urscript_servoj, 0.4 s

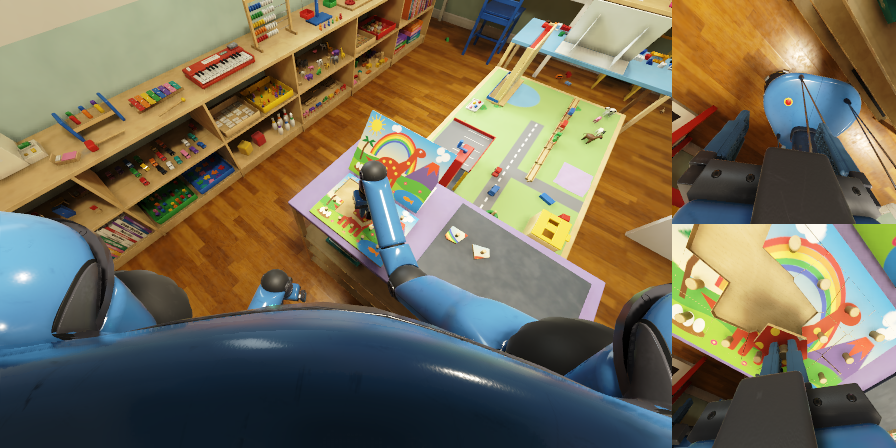R joints -20 21 86 0 -107 4, 530 -55 847, 0 0 -100, 26 -96 0, 12. L joints -11 -34 119 0 -84 11, 216 190 726, 0 0 -100, 0 -100 0, 94. Torso joints 674. Base. Camera 94 8 1580, 46 5 -89, 11 -99 0
servoj([-0.3442, 0.3642, 1.5042, -0.0030, -1.8714, 0.0758]) # right
rq_move(222) # right
servoj([-0.1879, -0.6005, 2.0725, -0.0005, -1.4723, 0.1879]) # left
rq_move(0) # left
set_torso([0.674])
set_base([0.000, 0.000, 0.0000])

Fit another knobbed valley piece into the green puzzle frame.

servoj([-0.3505, 0.3760, 1.4874, -0.0014, -1.8636, 0.0657]) # right
rq_move(255) # right
set_base([0.000, 0.000, 0.0002])
